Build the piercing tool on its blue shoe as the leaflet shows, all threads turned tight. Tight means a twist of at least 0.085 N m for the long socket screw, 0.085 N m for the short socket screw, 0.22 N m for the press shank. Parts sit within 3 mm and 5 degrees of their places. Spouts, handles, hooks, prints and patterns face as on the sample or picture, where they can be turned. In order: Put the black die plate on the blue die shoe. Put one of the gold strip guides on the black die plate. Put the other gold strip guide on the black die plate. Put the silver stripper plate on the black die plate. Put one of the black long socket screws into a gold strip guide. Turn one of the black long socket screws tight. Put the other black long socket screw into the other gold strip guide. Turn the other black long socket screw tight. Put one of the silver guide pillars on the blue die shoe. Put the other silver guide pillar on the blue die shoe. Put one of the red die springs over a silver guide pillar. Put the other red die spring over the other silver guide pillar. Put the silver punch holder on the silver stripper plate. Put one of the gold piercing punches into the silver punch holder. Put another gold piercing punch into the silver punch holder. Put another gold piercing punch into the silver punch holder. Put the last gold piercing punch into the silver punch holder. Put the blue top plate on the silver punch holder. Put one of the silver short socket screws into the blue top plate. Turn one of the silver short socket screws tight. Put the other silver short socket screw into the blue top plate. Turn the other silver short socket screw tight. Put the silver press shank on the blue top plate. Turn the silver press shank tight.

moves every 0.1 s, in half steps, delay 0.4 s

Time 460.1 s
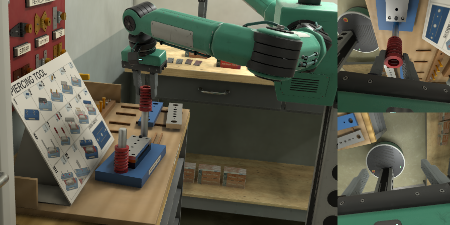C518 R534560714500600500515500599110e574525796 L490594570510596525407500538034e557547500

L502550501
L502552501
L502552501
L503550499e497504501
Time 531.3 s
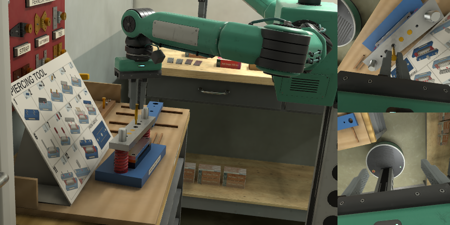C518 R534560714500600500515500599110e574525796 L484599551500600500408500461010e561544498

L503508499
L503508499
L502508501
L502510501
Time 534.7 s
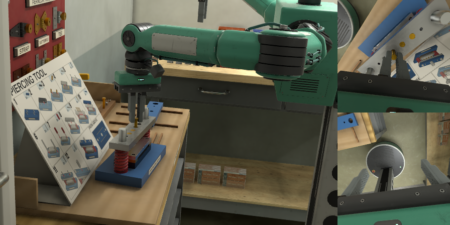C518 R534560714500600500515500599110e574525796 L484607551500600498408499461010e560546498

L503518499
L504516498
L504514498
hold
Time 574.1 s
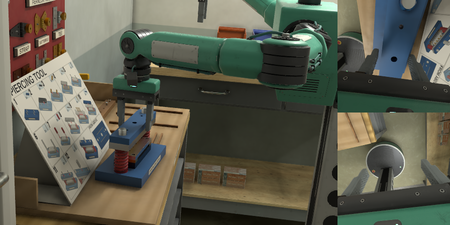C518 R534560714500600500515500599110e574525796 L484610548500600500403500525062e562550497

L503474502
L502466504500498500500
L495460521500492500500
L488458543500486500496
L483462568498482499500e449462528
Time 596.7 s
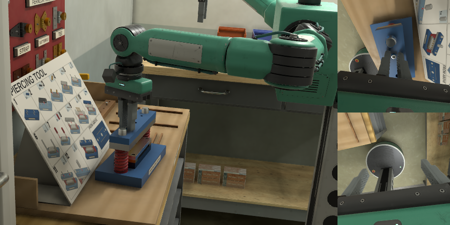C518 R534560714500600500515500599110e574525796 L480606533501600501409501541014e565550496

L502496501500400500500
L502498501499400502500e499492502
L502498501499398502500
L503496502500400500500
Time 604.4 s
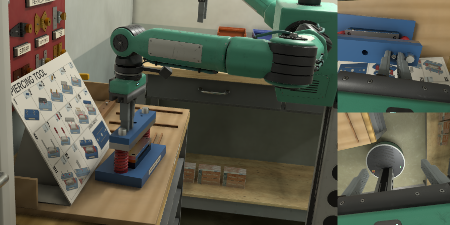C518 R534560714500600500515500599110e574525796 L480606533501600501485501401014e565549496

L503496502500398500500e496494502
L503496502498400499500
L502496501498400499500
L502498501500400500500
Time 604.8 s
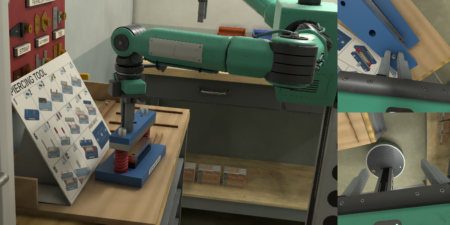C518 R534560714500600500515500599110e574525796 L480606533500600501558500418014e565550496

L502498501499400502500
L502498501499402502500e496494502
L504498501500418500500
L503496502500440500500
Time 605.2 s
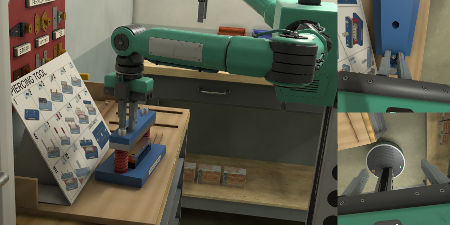C518 R534560714500600500515500599110e574525796 L480606533501600500598499482014e565549496

L502498501500468500500
L502498501
L502498501500498500500
hold
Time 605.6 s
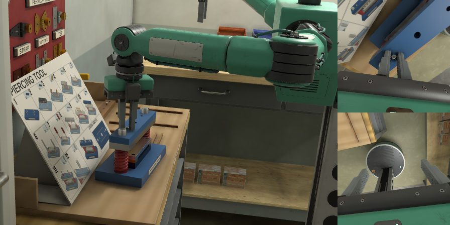C518 R534560714500600500515500599110e574525796 L480606533500600500589500546014e565549496

hold
L503496502500510500486
L504496501500524500500
L504498501500540500500
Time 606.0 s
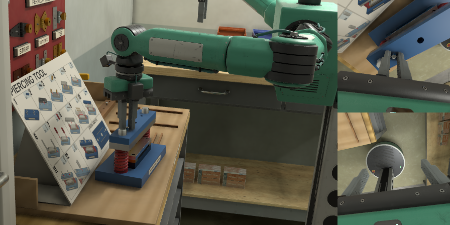C518 R534560714500600500515500599110e574525796 L480606533500600500584500555014e565549496

L503498499500558500500
L503498499500580500500e496496502
L502498501500594500500
L502498501500600500500
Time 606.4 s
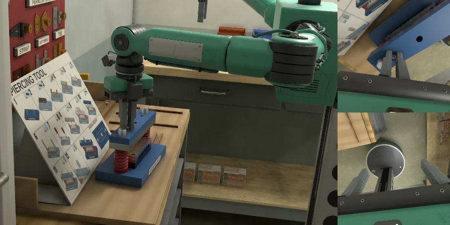C518 R534560714500600500515500599110e574525796 L480606533500600500590500544008e565549496

L502498501500602500500
L502498501500602500500e496494502
L502498501500602500500
L502498501500602500500
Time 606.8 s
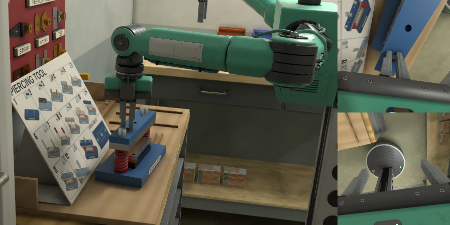C518 R534560714500600500515500599110e574525796 L480606533500600500598500482008e565550496

L502498501500602500500
L502498501502602501500
L502498501502602501500e496496502
L502498501500602500500
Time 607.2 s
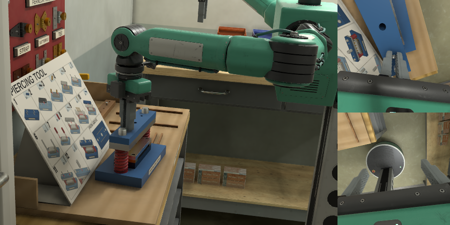C518 R534560714500600500515500599110e574525796 L480606533500600500557500418008e565549496

L502498501500602500500
L502498501500602500500
L503498502500602500500e496494502
L503498502500602500500
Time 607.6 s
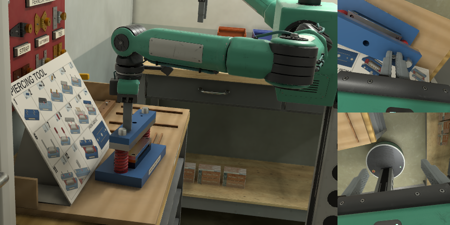C518 R534560714500600500515500599110e574525796 L480606533500600500483500401008e565549496

L503498502501604498500
L503498502501604498500
L503498502501602498500
L503498502500602500500e496496502
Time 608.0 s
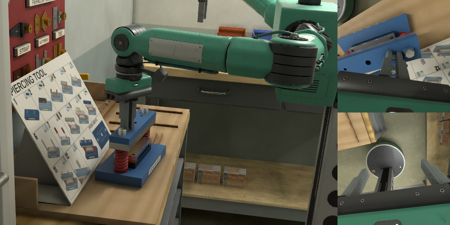C518 R534560714500600500515500599110e574525796 L480606533500600500419500442008e565549496

L503498502500602500500
L503498502501602498500
L503498502501602498500
L503498502500602500500e496494502
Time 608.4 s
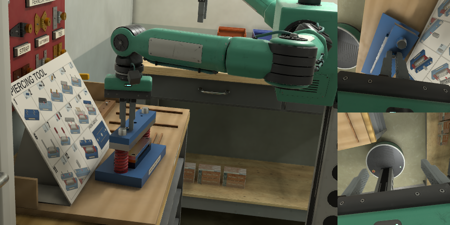C518 R534560714500600500515500599110e574525796 L480606533501600500401501517008e565550496

L503498502500600500500
L503498502500582500500
L503498502500558500510
L503498502500528500506
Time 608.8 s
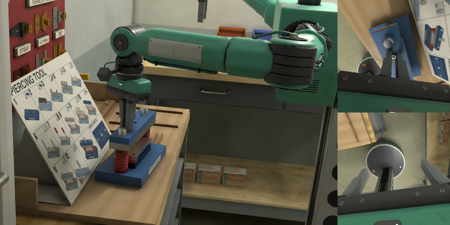C518 R534560714500600500515500599110e574525796 L480606533501600500442501581008e565550496

L503498502500498500500
L502496501500482500500
L502496501500472500500
L502498501500456500500
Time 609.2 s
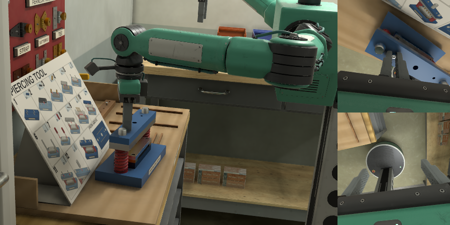C518 R534560714500600500515500599110e574525796 L480606533500600499492501600016e565550496

L502498501500440500500
L503498502500422500500
L504498501500408500500e499492502
L503496499500402500500
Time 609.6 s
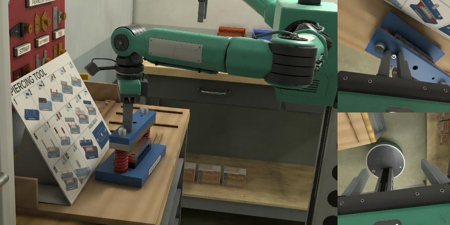C518 R534560714500600500515500599110e574525796 L480606533501600500476501597014e565550496

L502494501499400502500
L503498502500398500500
L502498501500398500500
L502498501500400500500
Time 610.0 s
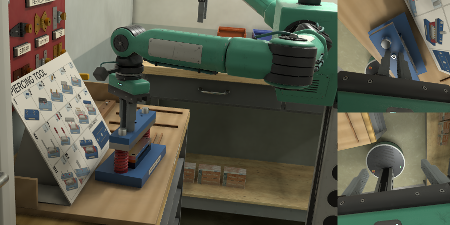C518 R534560714500600500515500599110e574525796 L480606533501600500424501565014e565549496

L503498502500400500500e496494502
L503498502500400500500
L502496501499400502500
L502496501499400502500
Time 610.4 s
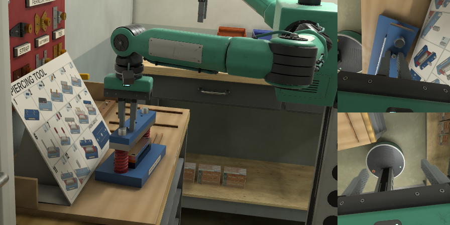C518 R534560714500600500515500599110e574525796 L480606533501600500400501493014e565550496

L502498501500398500500e496494502
L502498501500398500500
L502496501500400500500
L503498502498400499500
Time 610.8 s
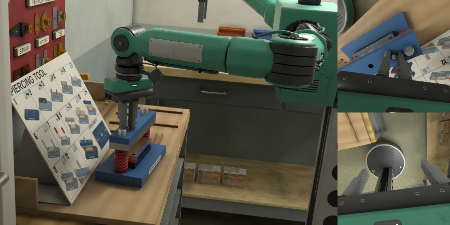C518 R534560714500600500515500599110e574525796 L480606533500600501433501426014e566550496

L503498502498400499500
L503498502500400500500e496496502
L502498501499398502500
L502496501499400502500
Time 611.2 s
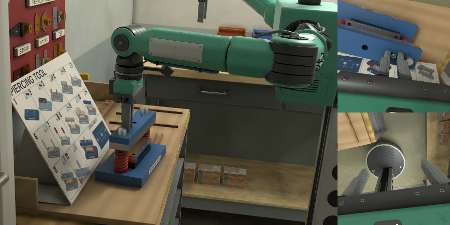C518 R534560714500600500515500599110e574525796 L480606533500600501504501400014e565550496

L502496501500400500500
L502496501500400500500e496494502
L503498502500400500500
L503496502500398500500
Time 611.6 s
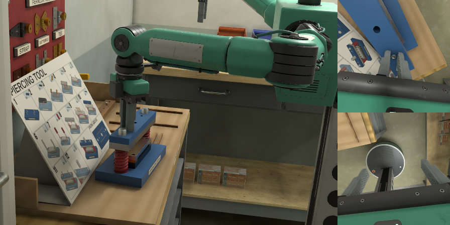C518 R534560714500600500515500599110e574525796 L480606533500600500573500431014e566550496

L503498499500402500500
L503498499500420500500e496494502
L502498501500440500500
L502496501500468500500
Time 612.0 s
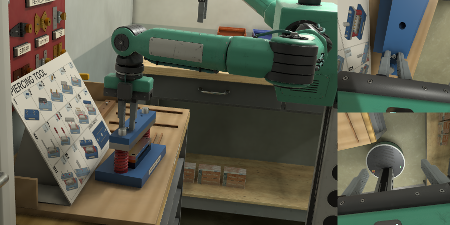C518 R534560714500600500515500599110e574525796 L480606533500600500600500501014e565550496

L503498502500490500500
hold
hold
L502496501500510500486
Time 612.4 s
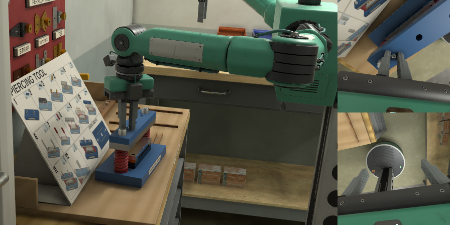C518 R534560714500600500515500599110e574525796 L480606533500600500585500553014e565549496

L502496501500522500500
L502496501500540500500
L502496501500558500500
L502498501499580502500
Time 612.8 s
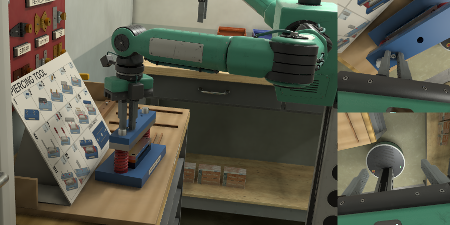C518 R534560714500600500515500599110e574525796 L480606533500600500584500554012e565549496

L502498501499594502500e496494502
L502498501500600500500
L502498501500602500500
L502498501500602500500
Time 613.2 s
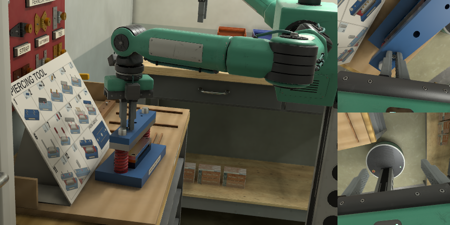C518 R534560714500600500515500599110e574525796 L480606533500600500598500520008e565550496

L502498501500602500500
L503498502500602500500e499492502
L503498502502602501500
L503498502500602500500
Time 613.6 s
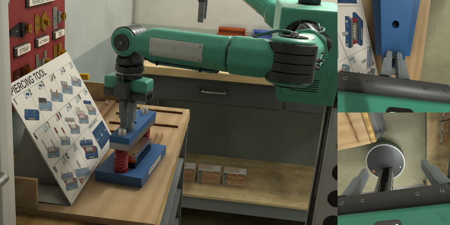C518 R534560714500600500515500599110e574525796 L480606533500600500584500446008e565550496

L503498502500602500500
L503498502500602500500
L502498501500496500500
L502498501
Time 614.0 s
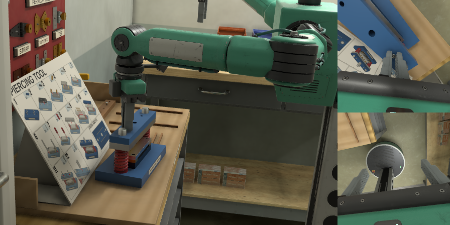C518 R534560714500600500515500599110e574525796 L480606533500600500522500402008e565549496

hold
hold
hold
L503498502500510500500
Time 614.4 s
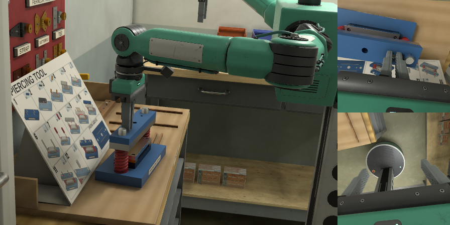C518 R534560714500600500515500599110e574525796 L480606533500600500493500400007e565550496

L503498502500526500500
L503498502500558500500
L503498502500590500500e496494502
L503498502500606500500
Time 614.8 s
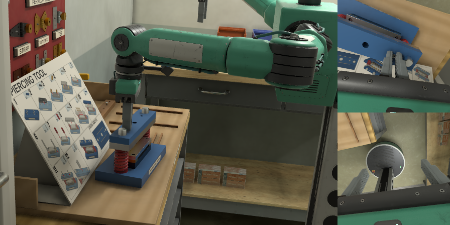C518 R534560714500600500515500599110e574525796 L480606533500600500494500400007e565550496

L503498502502610501500
L502498501502610501500
L502498501500610500500
L503498502500610500500e492492504
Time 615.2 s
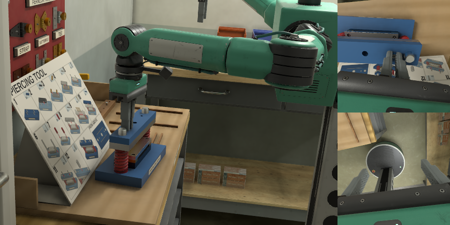C518 R534560714500600500515500599110e574525796 L480606533500600500445500416007e565550496

L503498502500612500500
L503498502500610500500
L502498501500604500510
L503498499500570500507
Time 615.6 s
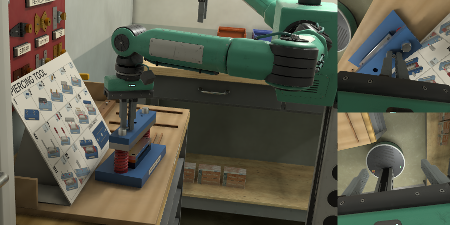C518 R534560714500600500515500599110e574525796 L480606533500600501401500484008e565550496

L502498501500536500500
L502496501500520500500
L503496502500512500500
L503498502500506500500
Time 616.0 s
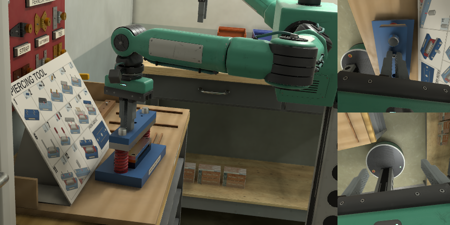C518 R534560714500600500515500599110e574525796 L480606533501600501419500558018e565550496

hold
hold
L502488501
L502478504
